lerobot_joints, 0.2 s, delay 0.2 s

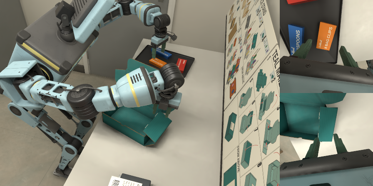R joints 140 22 -87 50 105 -108 -59, 640 -207 183, -9 11 -99, 100 2 -9, 41. L joints 146 60 -105 100 101 -92 14, 519 356 86, 0 0 -100, -42 -91 0, 80. Torso joints 297. Base. Camera 702 -869 893, -17 71 -68, 96 26 4
{"right_j1.pos": 140.1, "right_j2.pos": 21.9, "right_j3.pos": -87.5, "right_j4.pos": 50.3, "right_j5.pos": 104.6, "right_j6.pos": -107.5, "right_j7.pos": -58.9, "right_grip.pos": 37, "left_j1.pos": 146.3, "left_j2.pos": 60.0, "left_j3.pos": -105.3, "left_j4.pos": 100.5, "left_j5.pos": 101.3, "left_j6.pos": -92.0, "left_j7.pos": 14.2, "left_grip.pos": 73, "t1.pos": 296.9, "forward.pos": 0.0, "left.pos": 0.0, "turn_left.pos": 0.0}

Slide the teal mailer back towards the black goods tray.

{"right_j1.pos": 139.4, "right_j2.pos": 33.3, "right_j3.pos": -87.7, "right_j4.pos": 74.8, "right_j5.pos": 104.4, "right_j6.pos": -104.2, "right_j7.pos": -75.5, "right_grip.pos": 37, "left_j1.pos": 146.3, "left_j2.pos": 60.1, "left_j3.pos": -105.3, "left_j4.pos": 100.5, "left_j5.pos": 101.2, "left_j6.pos": -92.0, "left_j7.pos": 14.2, "left_grip.pos": 73, "t1.pos": 297.0, "forward.pos": 0.0, "left.pos": 0.1, "turn_left.pos": 0.0}
